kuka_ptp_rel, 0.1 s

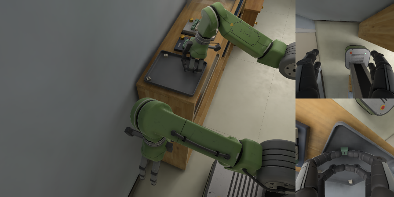R joints 5 -20 38 94 149 121 14, 470 -183 14, 26 17 -95, -54 84 0, 11, tips 18 -13 131, 18 14 131, -18 6 130, -18 -6 130. L joints 7 -31 71 74 118 150 -159, 419 242 63, 0 0 -100, 0 -100 0, 126, tips 18 74 147, 18 -74 147, -18 -74 147, -18 74 147. Torso joints 760. Base. Camera 284 452 749, 31 -48 -82, -90 -43 -9

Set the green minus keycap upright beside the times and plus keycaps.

R: GRIP(0.0)
